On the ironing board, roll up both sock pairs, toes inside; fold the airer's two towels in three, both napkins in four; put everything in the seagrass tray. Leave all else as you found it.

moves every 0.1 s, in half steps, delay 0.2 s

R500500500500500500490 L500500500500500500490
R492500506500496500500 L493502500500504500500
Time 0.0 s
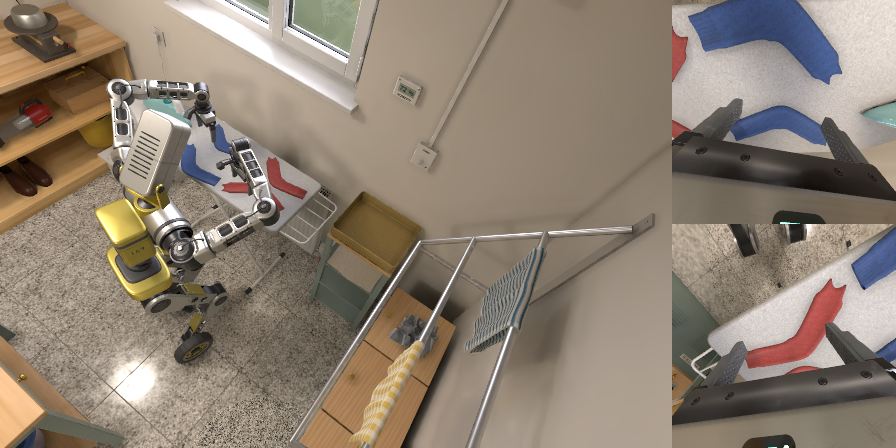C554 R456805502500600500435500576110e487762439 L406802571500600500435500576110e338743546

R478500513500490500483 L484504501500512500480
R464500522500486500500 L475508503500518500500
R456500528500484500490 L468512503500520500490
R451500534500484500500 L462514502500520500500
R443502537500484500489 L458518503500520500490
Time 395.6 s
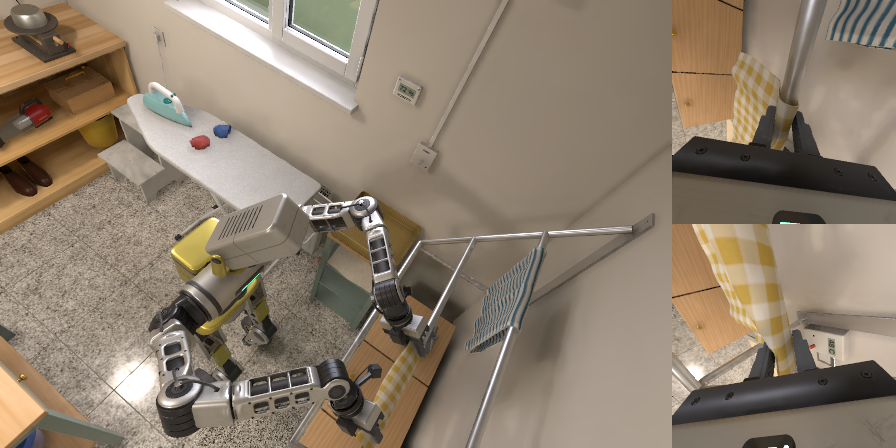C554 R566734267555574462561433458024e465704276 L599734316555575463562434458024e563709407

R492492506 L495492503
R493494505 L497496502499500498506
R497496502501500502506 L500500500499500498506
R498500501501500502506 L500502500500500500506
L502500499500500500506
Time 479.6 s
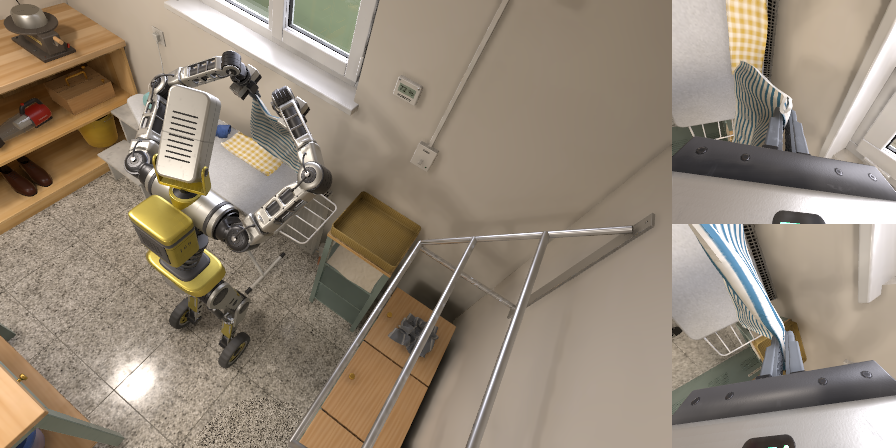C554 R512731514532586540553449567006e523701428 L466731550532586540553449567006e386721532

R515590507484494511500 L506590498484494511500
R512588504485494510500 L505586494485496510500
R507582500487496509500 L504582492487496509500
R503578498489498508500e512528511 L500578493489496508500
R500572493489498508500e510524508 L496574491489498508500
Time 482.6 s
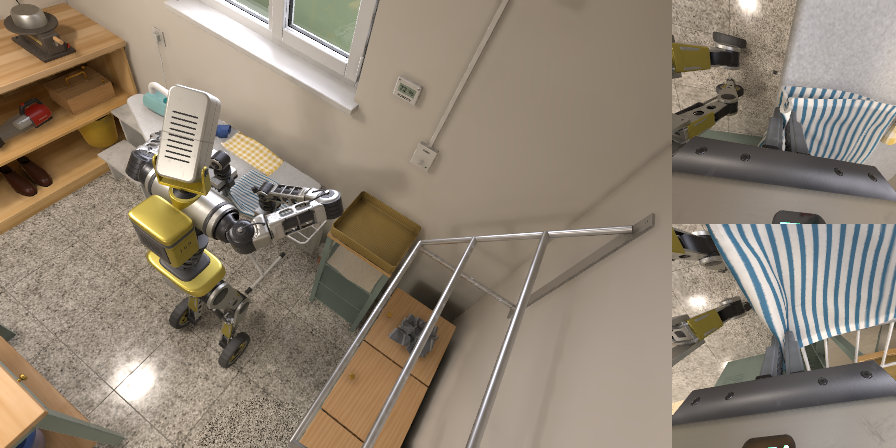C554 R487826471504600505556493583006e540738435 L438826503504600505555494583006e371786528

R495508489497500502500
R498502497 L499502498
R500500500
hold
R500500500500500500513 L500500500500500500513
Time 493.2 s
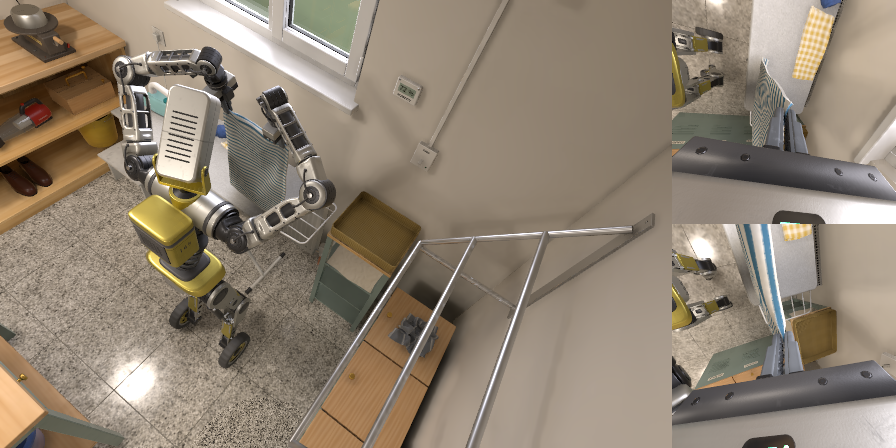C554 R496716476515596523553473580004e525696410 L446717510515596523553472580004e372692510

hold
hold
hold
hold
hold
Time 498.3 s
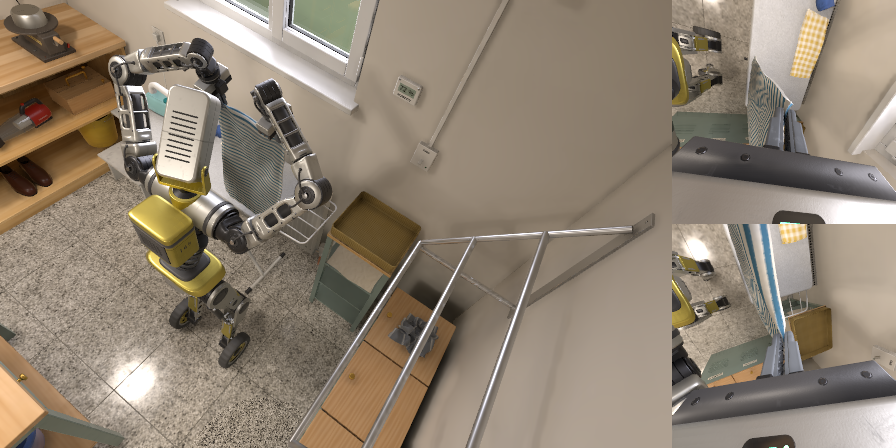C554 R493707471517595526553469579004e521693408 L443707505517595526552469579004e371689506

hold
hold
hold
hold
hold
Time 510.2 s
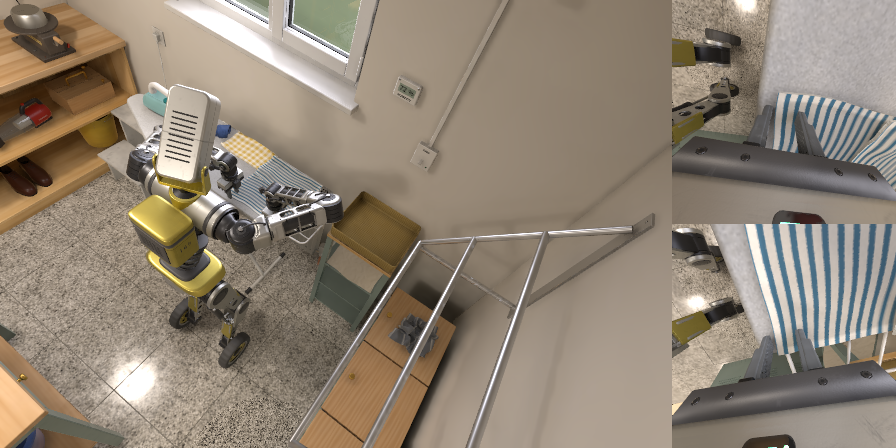C554 R494830477504600507555492583032e541741433 L444831509504600506555493583033e375779532

R492512496500504500494 L493512497500494500494e491530484
R497508500 L498508501e496518491
R501502502 L501502502502498499496
R502502503502500499496 L502502503
R503500505 L502502503502500499495
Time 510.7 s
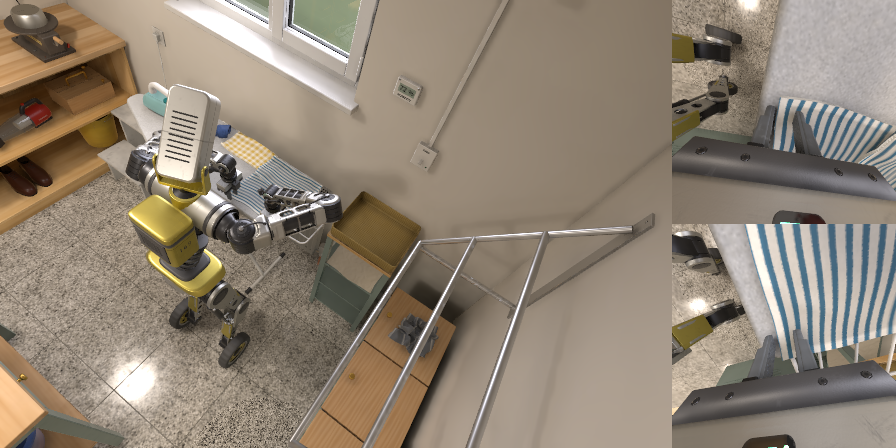C554 R492833476504600507558492581026e540743435 L443833509504600506551493586027e373784530

R503500505500500500495 L503502505
R505500507 L503502505500500500495
R503502505500500500496 L505500507
R503502505 L503500505500500500496
R506500505500500500496 L503502508
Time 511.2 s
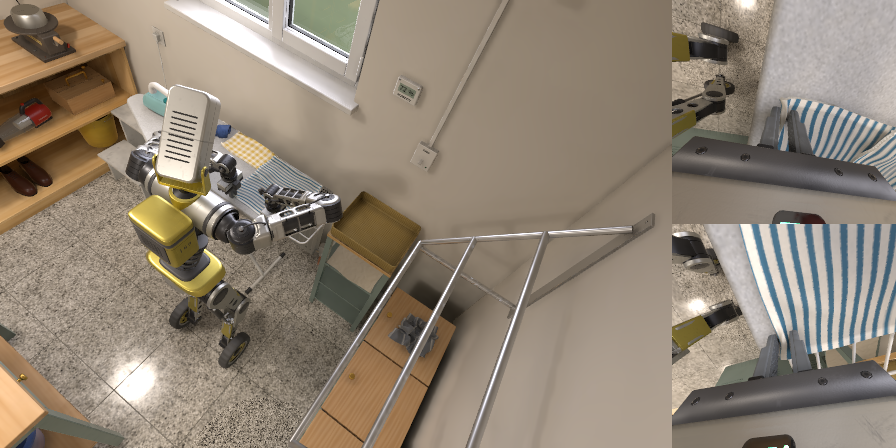C554 R493833477505600507558492581017e540743435 L444833510505600508551491586013e373784530

R507500507 L504502509500500500497
R505502507502500499497
hold
R500500500
L501502502500500500497
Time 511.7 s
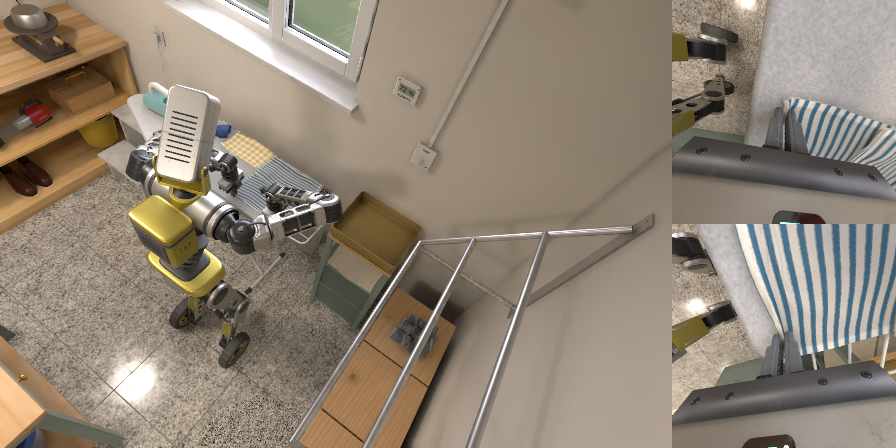C554 R494833478505600508558491581005e540743435 L444833511505600507551491586005e374784530

R500500500498500501497 L501498502
R500490500 L501488502
R501476502498498501500 L502476503498502501504
R505462507498498501504 L506464508498504501500
R509454513500498500500 L509454513500504500500
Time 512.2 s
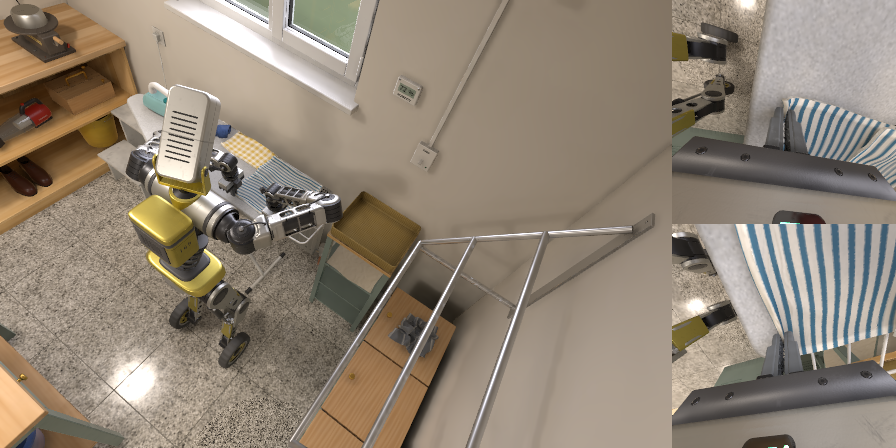C554 R494832478505600507558491581004e540742435 L444832511505600507551491586004e374783530

R517446520 L515446521500504500500
R520440525500498500500 L518442526500504500500
R523440533e494464495 L523440533501504502500
R526442538499498498500 L526440538
R530448543500498497500 L531446544502502499500
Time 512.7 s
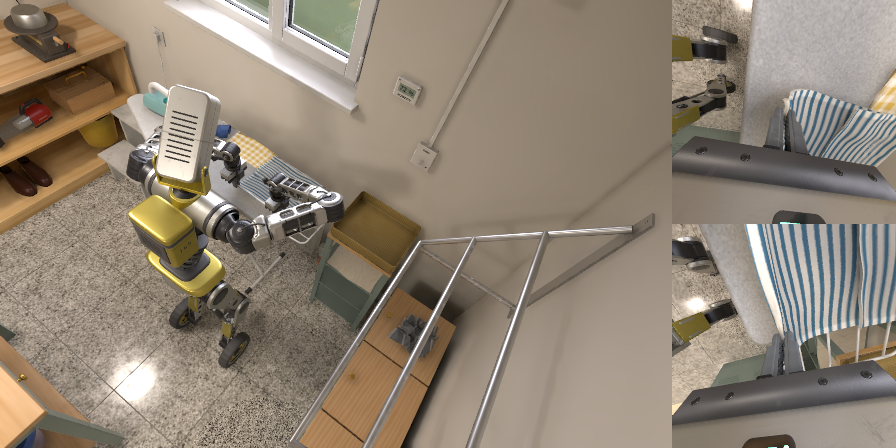C554 R497819482504600507556492582004e541736431 L447820515505600507554492584004e377778533

R533452548 L534452549
R538458554502500499500 L538458554503500498500
R540466557503500498500 L538464559
R542476561 L540474560503500498500
R544484562503500498500 L542484561503500498500
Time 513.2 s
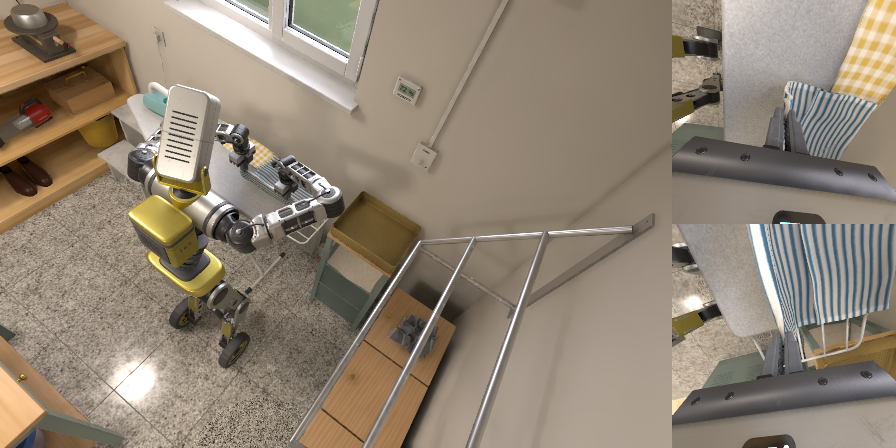C554 R505806494505600508556491583004e539730432 L456806527505600508555491583004e385770535

R544494562503500498500 L545494564503500498500
R544504562 L543504565503500498500
R544514562503500498500 L542514563503500498500
R544522562 L542520561503500498500
R540530557503500498500e480524538 L540526557506500498500
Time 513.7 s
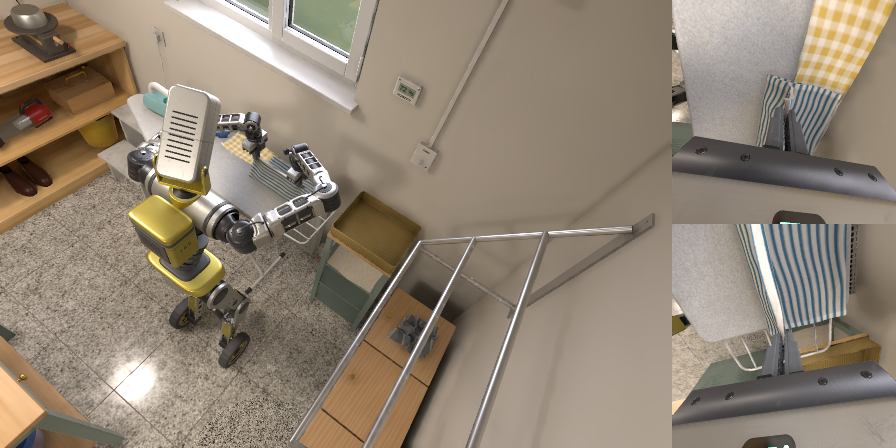C554 R516802511507599510555488582004e536732439 L467802544507599510555488583004e393766536

R537536552503500498500e479526537 L538532554
R533542548505500497500 L533538548503500498500
R531546544 L530542543503500498500
R528548537503500498500 L524546537503500498500
R522546531503500498500 L519544531503500498500
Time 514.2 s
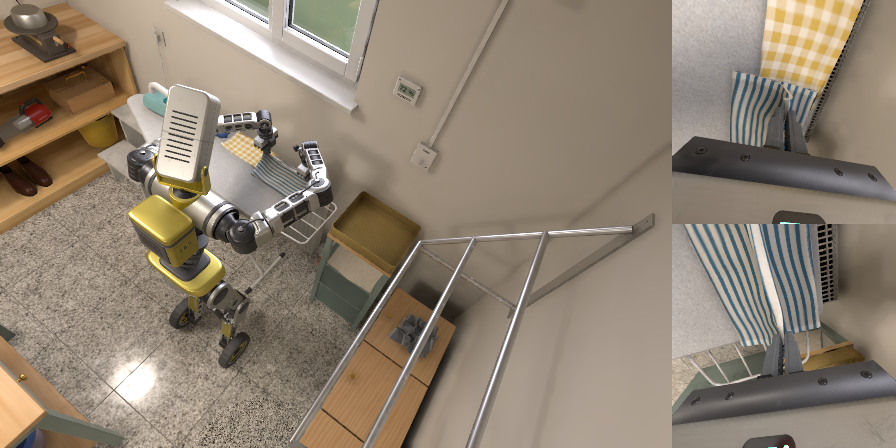C554 R526811526508599512555485582004e531739449 L477809559508599512555486582004e404765533

R517544525503500498500 L516540523503500498500
R514540520503500498500 L513536518503500498500
R511536512503500498500 L509532513503500498500
R509528509502500496500 L507528510503500498500
R506516505 L505516507
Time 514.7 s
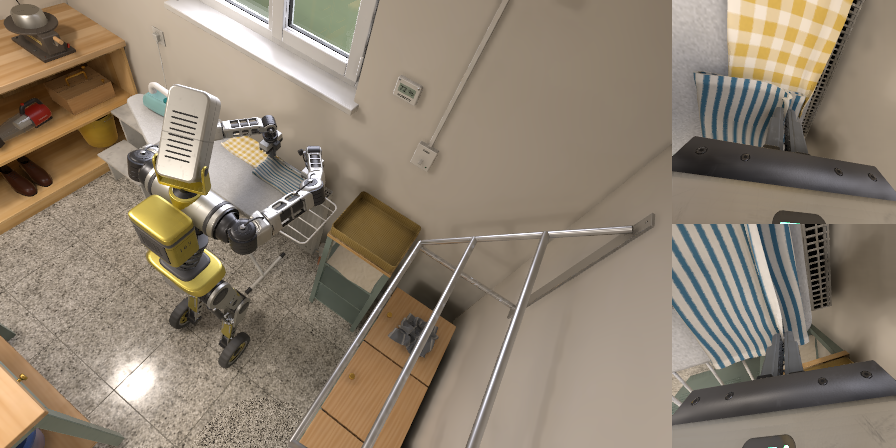C554 R532823534509598515555483582004e526749456 L482821566510598514554483582004e411768530

R502506503
L500500500
hold
hold
hold
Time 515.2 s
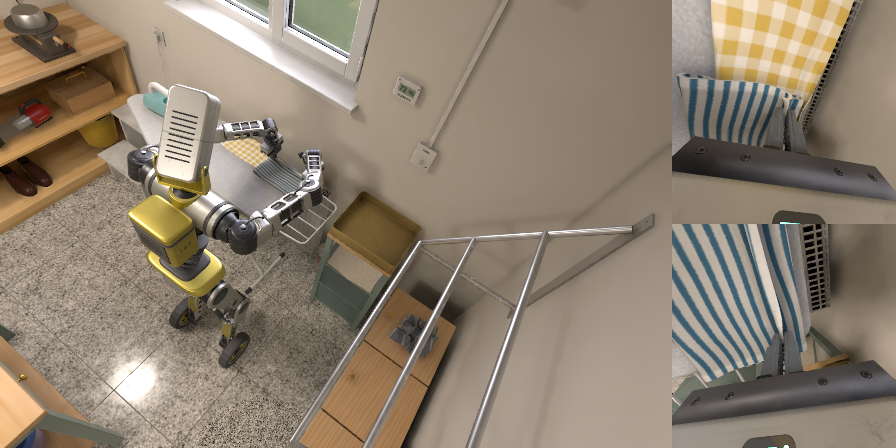C554 R533827535511598515555481582004e524752457 L483824568511598516554481582004e412769529

R502502503503500500510 L502502503502500499510
R505504507504500499522 L506504508503500498522
R511504512507500495500 L509504513507500495500
R513502518508500494500 L513502518508502494500
R514500524510500493500 L515500521511500495500
R514498524510498493500 L517496525511500495500
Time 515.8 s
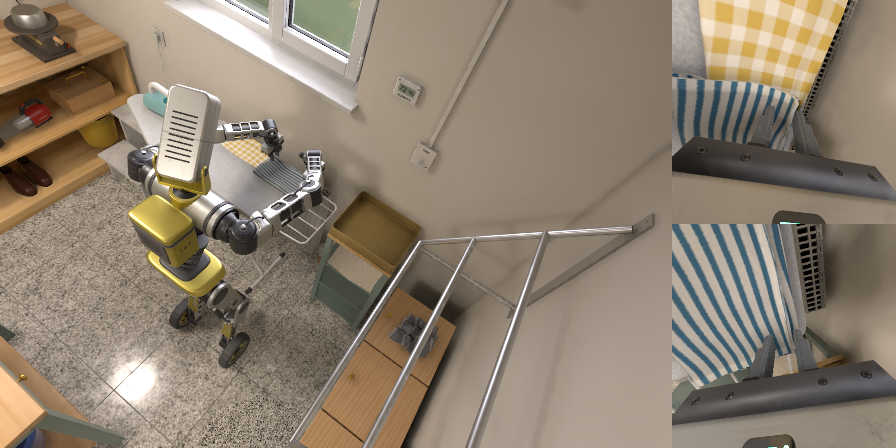C554 R535827537513597519554477581026e524752457 L485825570513597519554477581026e412769529

R516494523511498492500 L516494523511500492500
R514490520511500492504 L514490520511500492504
R509480513510500493500 L509482513510500493500
R506472508508500494505 L506470508510500493500
R501466502508500494500 L500466503508500494500
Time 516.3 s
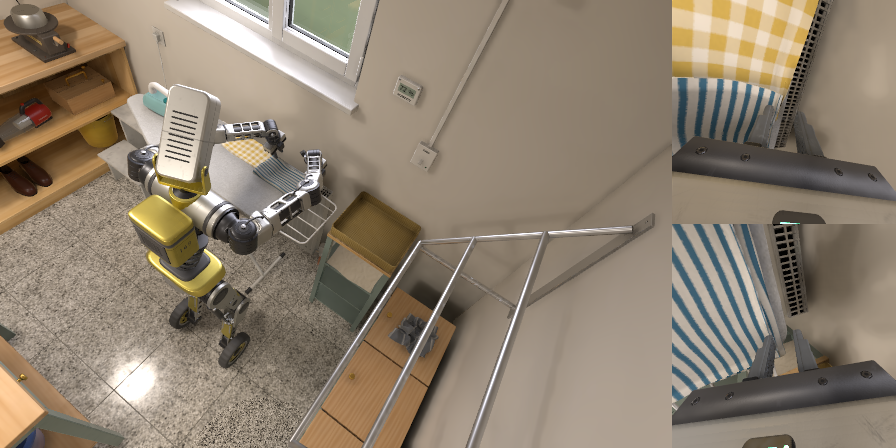C554 R538826543519594528552466578026e523753458 L488824575519594528552466578030e413769528

R492466496508500494500 L495466493508500494500
R484464484508500494500 L486468480508500494500
R473468472508500494500 L477470467508500494503
R463472460508500494500e525452466 L469476456507500495500
R456478455507500495500e520454466 L464482449507500495500
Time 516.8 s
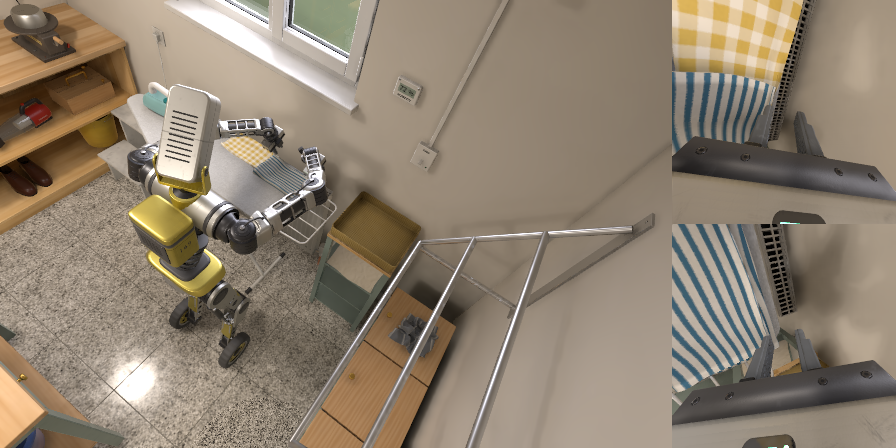C554 R536817541524590535550457576031e527746454 L487815573524590536550457575030e407768531

R453484450508500497500e517460469 L462490446507500495500
R452490448508500497503 L461494444507500495500
R452494448507500495500 L460498443507500495500
R451496451507500495500 L463498443508500494500
R456496455507500495500 L466502448507498495500
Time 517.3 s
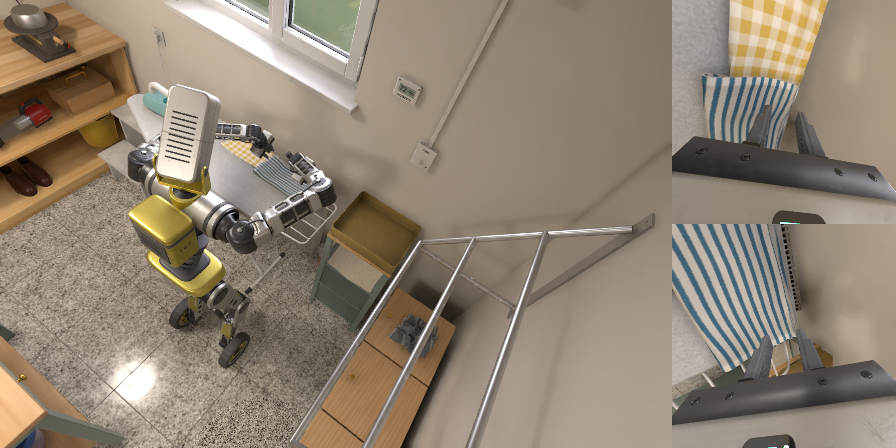C554 R525812528528586542548449572034e533735445 L477811559528586542548450572033e392770535

R461498459507500495500 L469502456507498495503
R468500469508500494500 L475502464507500495500e473504499
R474500474507500495503 L479502470507500495500e478502500
R485500486503500498500 L489502484
L497502495502500499500
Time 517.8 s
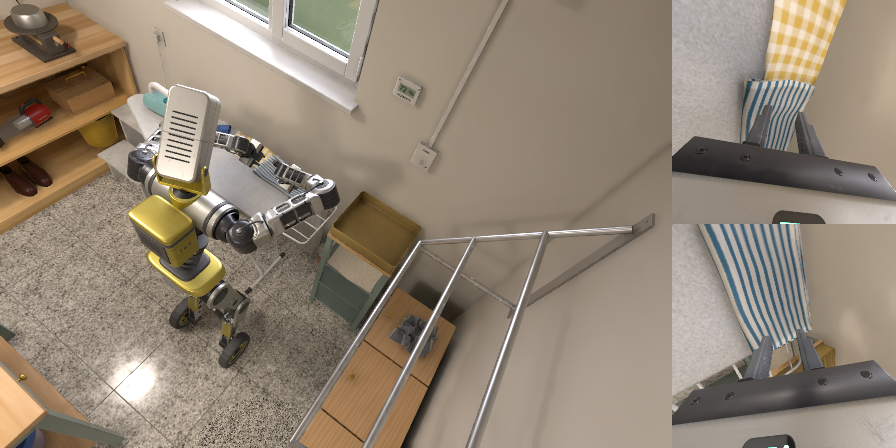C554 R514811518532581549545442568035e535732441 L469811547532582548544442569033e382773535

hold
hold
hold
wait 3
B499500505
B497500514
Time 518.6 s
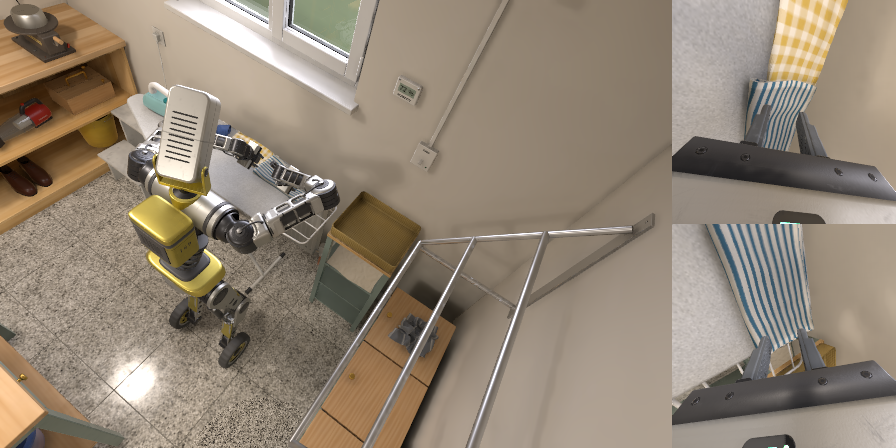C554 R513811517532581549545441568037e535732440 L468811546532581549544441568036e380773535

B494500524
B492500534
L497498500 B491500544
R498500501500498500500 B489499553
L498500501 B487499560
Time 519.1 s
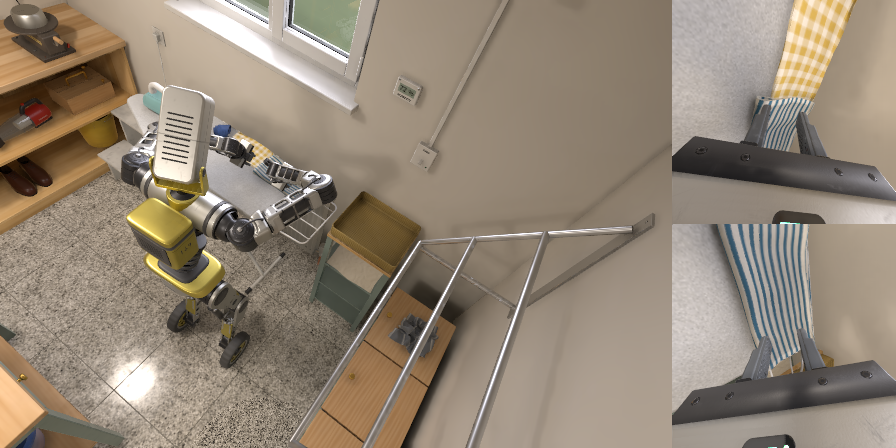C554 R504811522528581551539441571037e533732446 L457811547528581552538441571036e372773530

B485499566
B484499572
R497500500 B483499577
L499500498 B483499580
B483499582
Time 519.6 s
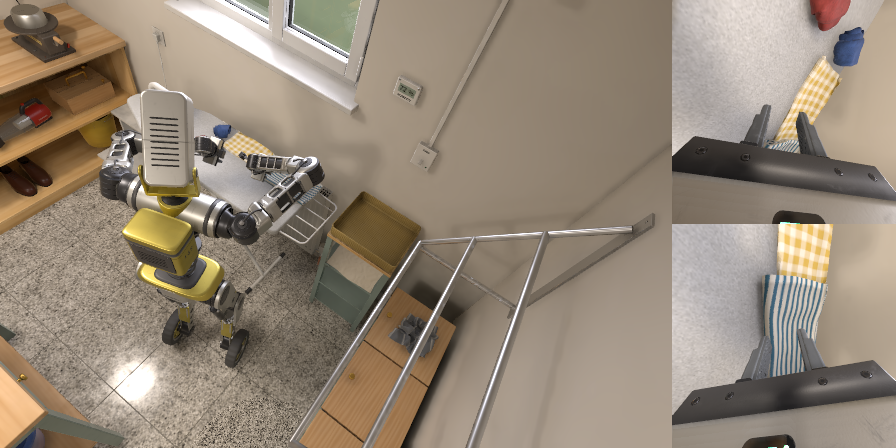C554 R475811532515581557520441579037e521732464 L422811546515581557520441578036e345773510

B482498582
B482498582
L500500500 B483499579
B484499576
B484499571
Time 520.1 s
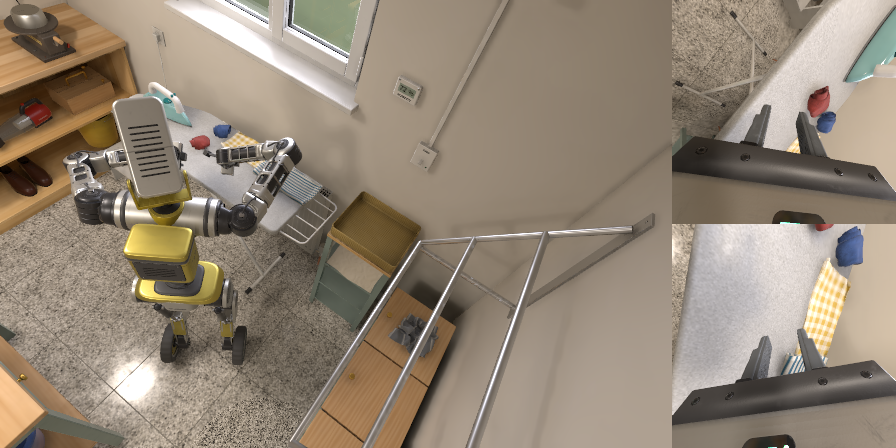C554 R435811535497581558496441581037e500732484 L381811532497581559496441581036e319773475

B485499566
B487499559
R501500502 L501500502 B489499551
B491500542
L503500500 B493500533
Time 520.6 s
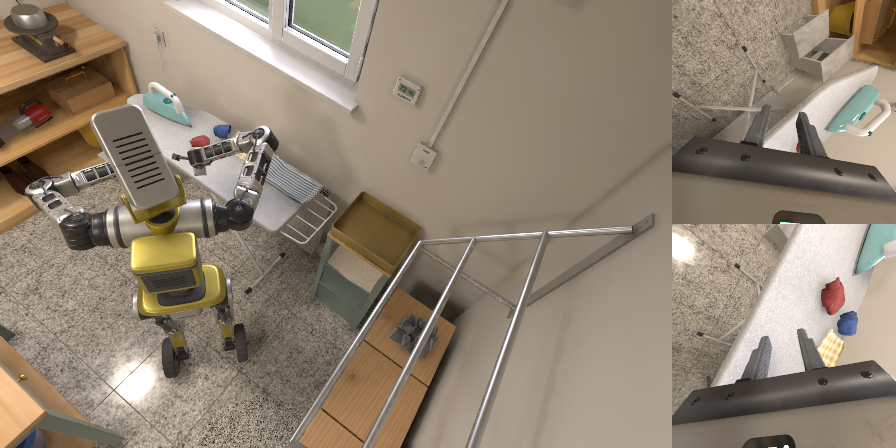C554 R404811528483581556476441577037e479732495 L352811512483581557476441577036e305773440

B496500523
R503500500 L501500502 B498500513
L502500503 B497500504
B491500500
B481500499
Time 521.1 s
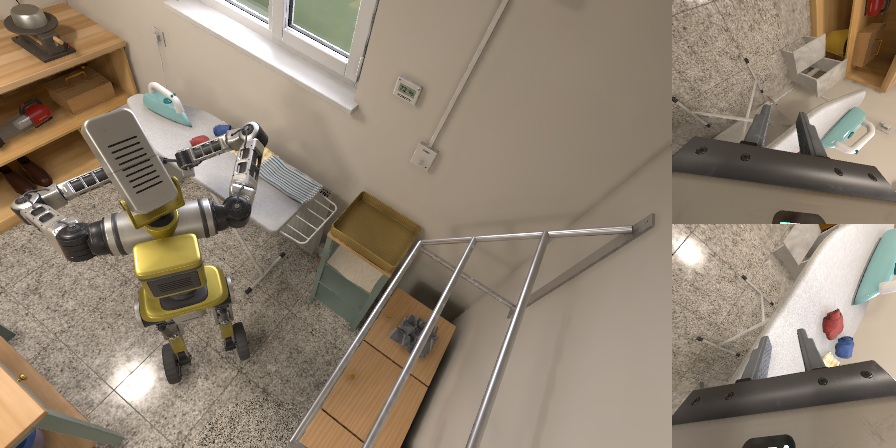C554 R393811524478581554469441575037e469732499 L343811504478581555469441575036e302773425

B469500500
B458500500
B450500501
B443500500
B438500500
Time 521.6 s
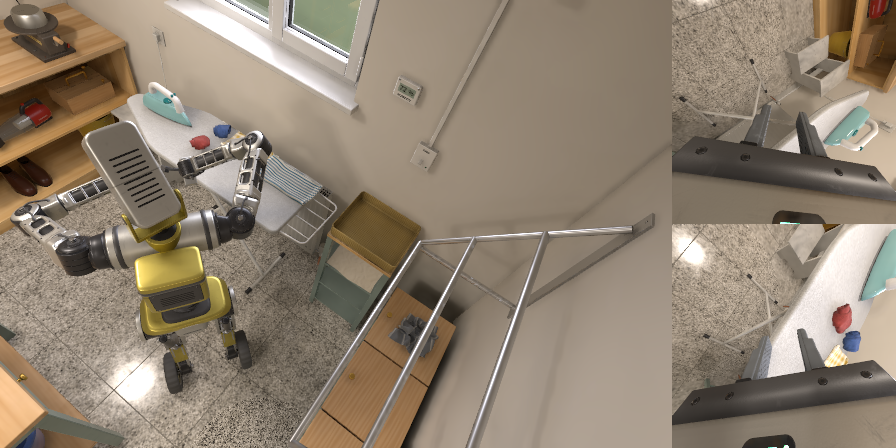C554 R399811511478581554469442575037e473732487 L349811490478581555469441575036e307773414

B434500500
B432500501
B432500501
B434500500
B437500500
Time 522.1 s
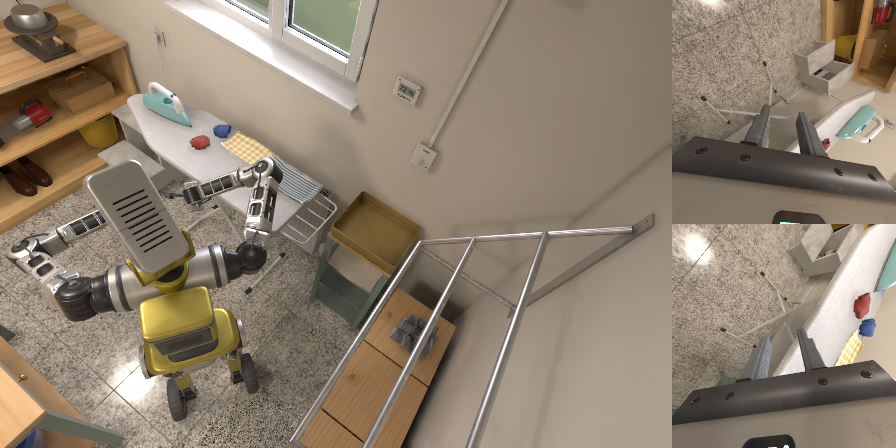C554 R411811479477581554469441575037e486732457 L361811458478581555469441575036e319773383

B443500500
B450500500
B458500500
R500502503 B468500500
B479500500
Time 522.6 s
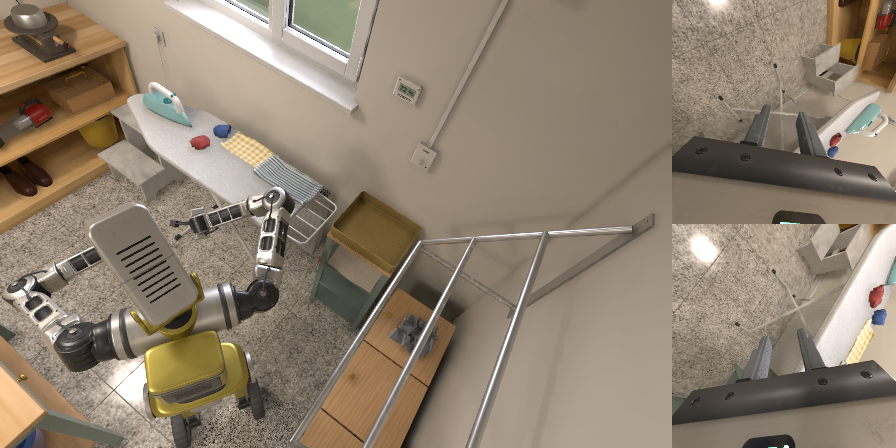C554 R423811450477581554469441575037e497732427 L373811430478581555469441575036e331773353

R500502503500502500500 L500502503 B490500500
hold
R498502501500500500500
hold
hold
